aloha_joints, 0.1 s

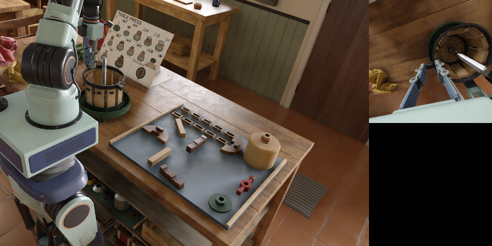R joints -33 41 12 92 -7 46 47, 433 375 192, -1 5 -100, 0 -100 -5, 29. Torso joints 456. Base. Camera -375 -702 830, 69 45 -56, 63 -77 15
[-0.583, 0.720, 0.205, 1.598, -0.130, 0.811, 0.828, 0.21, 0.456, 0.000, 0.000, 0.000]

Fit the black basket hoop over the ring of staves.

[-0.592, 0.738, 0.197, 1.596, -0.138, 0.802, 0.836, 0.00, 0.457, 0.000, 0.000, 0.000]
